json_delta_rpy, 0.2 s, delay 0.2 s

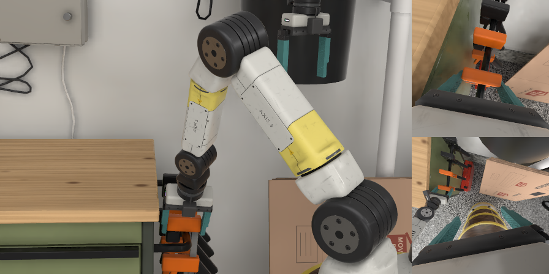R 509 -58 1276, 0 0 -100, 0 -100 0, 110. L 633 193 880, 47 -16 -87, -44 -89 -7, 86. Camera -753 1002 1566, 82 -51 -27, -52 -85 3

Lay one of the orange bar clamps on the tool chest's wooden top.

{"left": {"position": {"x": -3.4, "y": -7.0, "z": 18.7}, "grip": 0.69}}
